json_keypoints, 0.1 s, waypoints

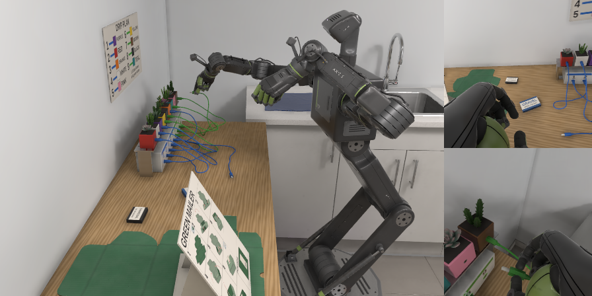R 577 -407 174, 43 4 -90, -2 -100 -5, 2, tips 18 34 107, 19 57 107, 7 45 63, -10 43 56, -22 42 51. L 394 247 335, 12 -41 -90, -96 -27 0, 9, tips 17 -30 106, 18 -64 107, 7 -44 74, -10 -40 66, -22 -39 59. Base. Camera 706 1512 764, -12 -90 -41, -99 14 -1
{"right": {"points": [525.2, -411.5, 282.1, 577.2, -395.9, 174.5, 576.7, -417.8, 173.3], "thumb": [18.1, 33.9, 106.7], "index": [19.1, 56.7, 107.3], "middle": [6.8, 45.1, 62.6], "ring": [-9.9, 42.9, 56.1], "little": [-21.9, 41.7, 50.6]}, "left": {"points": [379.8, 296.0, 443.6, 379.6, 243.0, 334.9, 407.9, 250.9, 335.0], "thumb": [16.9, -29.6, 106.2], "index": [18.1, -64.2, 107.5], "middle": [6.5, -43.8, 74.1], "ring": [-9.8, -40.0, 66.2], "little": [-21.7, -39.0, 59.1]}, "base": [0.0, 0.0, 0.000]}

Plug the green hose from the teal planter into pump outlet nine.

{"right": {"points": [525.8, -412.4, 280.8, 577.7, -397.5, 173.2, 577.5, -417.4, 172.2], "thumb": [18.4, 38.4, 104.4], "index": [19.6, 51.5, 104.2], "middle": [6.8, 44.6, 63.0], "ring": [-10.1, 42.5, 55.7], "little": [-21.4, 41.5, 50.9]}, "left": {"points": [379.3, 296.0, 443.6, 379.6, 242.9, 335.0, 407.6, 251.0, 335.0], "thumb": [16.7, -28.6, 105.9], "index": [17.3, -64.9, 107.8], "middle": [6.5, -43.8, 74.2], "ring": [-9.9, -39.9, 66.2], "little": [-21.2, -39.1, 57.5]}, "base": [0.0, 0.1, 0.001]}
